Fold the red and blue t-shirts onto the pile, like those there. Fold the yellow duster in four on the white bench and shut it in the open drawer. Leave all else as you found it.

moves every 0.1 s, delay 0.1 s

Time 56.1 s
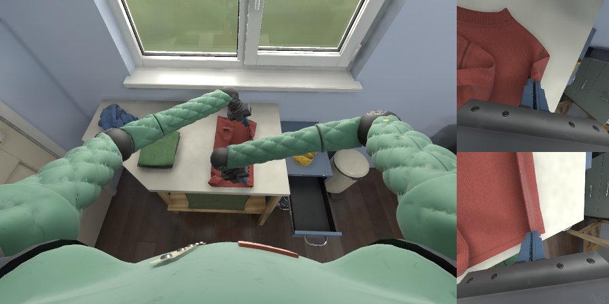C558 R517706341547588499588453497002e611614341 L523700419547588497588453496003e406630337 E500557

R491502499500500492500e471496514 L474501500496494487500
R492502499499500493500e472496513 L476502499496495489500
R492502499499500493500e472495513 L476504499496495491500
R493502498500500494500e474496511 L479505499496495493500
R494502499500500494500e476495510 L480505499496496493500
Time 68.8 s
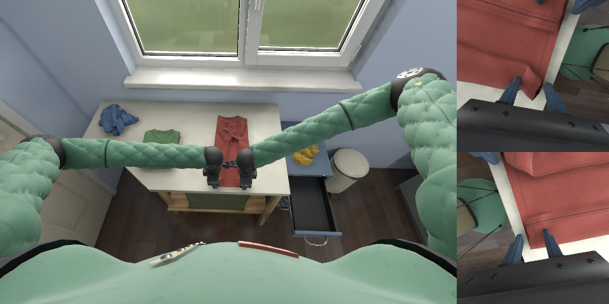C558 R517711341500600500503500600040e621586350 L484711343501600500497500400049e365620323 E500557

hold
R500501499
R500501499 L500500499
R501501500500500500496 L500500500500501501495
R501501501 L501500501
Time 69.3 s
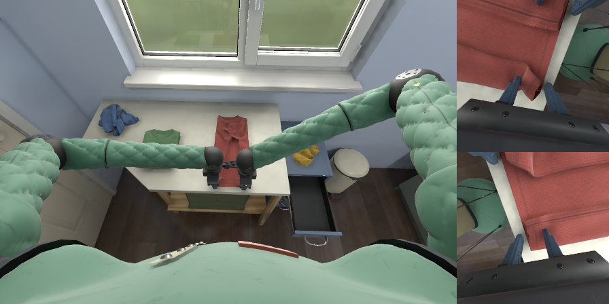C558 R517712341500600500503500600040e620586350 L484711343500600500497500400050e365620323 E500557

R500501501500500500492 L501500502500500500490
R500500501 L500500502
R501500501500500500494 L500500502500500500493
R501501502 L500500502
R500501502500500500496 L500500502500500500495
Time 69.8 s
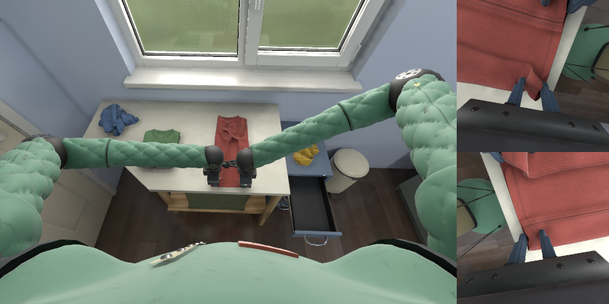C558 R517712342500600500503500600026e620586350 L484712345500600500496500400031e366620324 E500557

R500501502 L500501503
R501502501500500500495 L500501502500500500494
R501501501 L500500502
R501501501500500500496 L500501502500500500495
R501502502 L501501502
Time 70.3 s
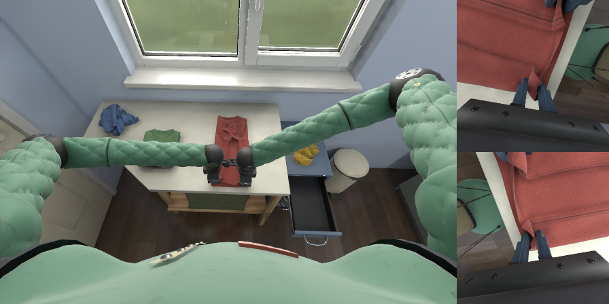C558 R517712343500600501503499600016e620586350 L484712347500600500496500400021e366620324 E500557

R501501501500500500497 L501500502500500500493
R501501502 L500501503
R500501501500500500497 L500501502500500500497
R500501501 L500500502
R501502501 L500501502
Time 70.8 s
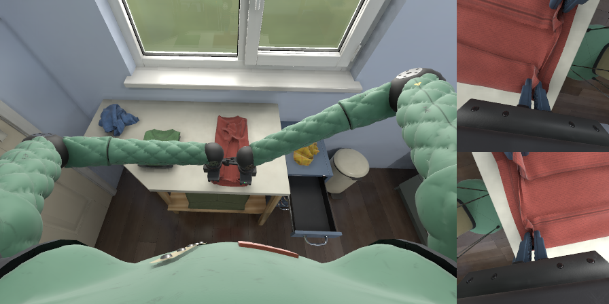C558 R517712345500600501503499600007e620586351 L484712348500600500496500400007e366619325 E500557

R501501502 L500501502
hold
L500501501
hold
hold
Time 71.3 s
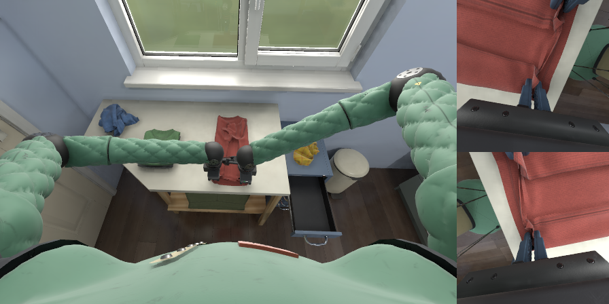C558 R517712346500600501503499600007e621586351 L484712349501600500496500400007e366619325 E500557

hold
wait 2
R500495501499501499500 L500494500500500501500
R500487503 L500487502
R500480507 L501480506
R501475510 L501476509
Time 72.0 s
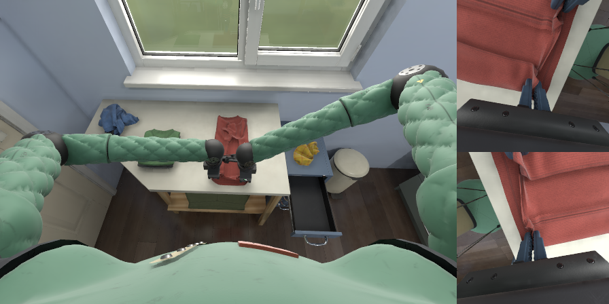C558 R517709347501600500504500600006e621584351 L484708350500600500496500400006e366618325 E500557

R501475514 L501476513
R501478517e500481505 L501479517
R501480521499500500500 L501481519499500500500
R500482523498500500500 L501483521498500500500
R501485523497500500500 L501486521498499500500
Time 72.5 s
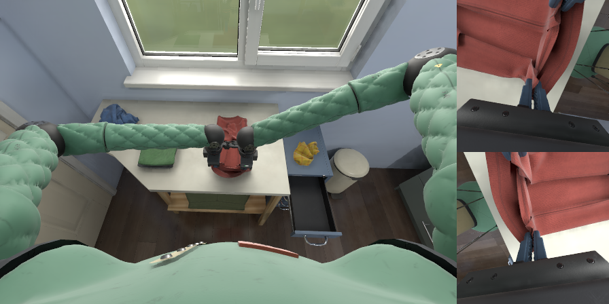C558 R517697357501600499504501600006e623574352 L485697359500600499496499400006e366613329 E500557

R501485524497500500500 L501487522497500500500
R501487524497500500500 L501488523497500501500
R501489524497500500500e494493504 L501489524497500501500e511491513
R502490525497500500500e493494505 L501491523497500500500e511492512
R501491526497500500500e493498504 L501491524498500500500
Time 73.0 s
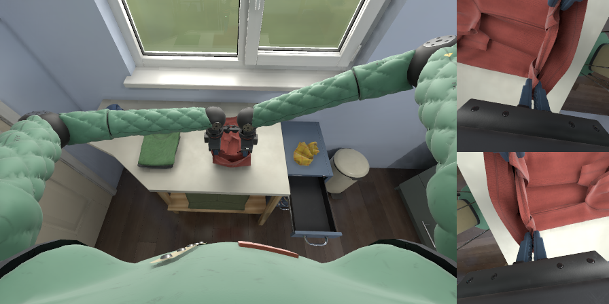C558 R518691370500600493504507600006e622568353 L485691372499600493497493400006e369608334 E500557

R501493525497500500500e493499504 L501492523498500500500
R501494525498500500500 L501493524497500500500
R501495526498500500500 L501495525497500500500
R501495526497500500500 L501496525498500500500
R501496527497500500500 L501497525498500500500
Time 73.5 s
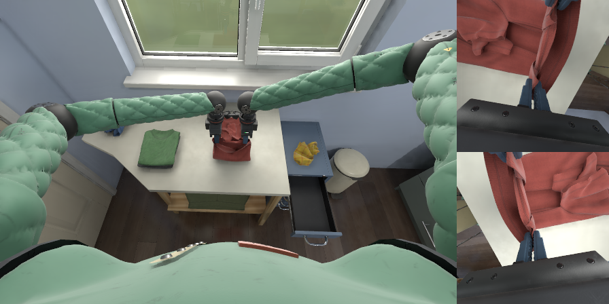C558 R519688385500599487504513599006e620566355 L486688386499599488497488401006e374605339 E500557

R502498526498500500500e487507505 L501497524497500500500
R501498526498500500500e485506506 L501498524497500500500
R501499527497500500500e482508507 L501499525498500500500
R501501526497500500500 L501501525498500500500
R501502526498500500500 L501501525497500500500
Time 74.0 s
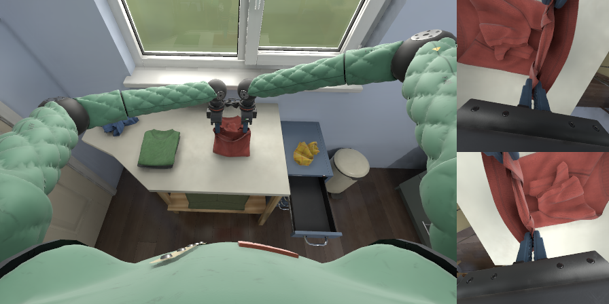C558 R519688402500598481504519598006e613568357 L487688402499598482497482402006e383604344 E500557

R501503525498500500500 L500503524497500501500
R501504526497500500500 L501504523498500501500e527500512
R502506525497501500500 L501505523498500500500e528501511
R501508525497500500500 L501507523497500500500e531504510
R501510524497500500500 L500509522497500500500e533506510
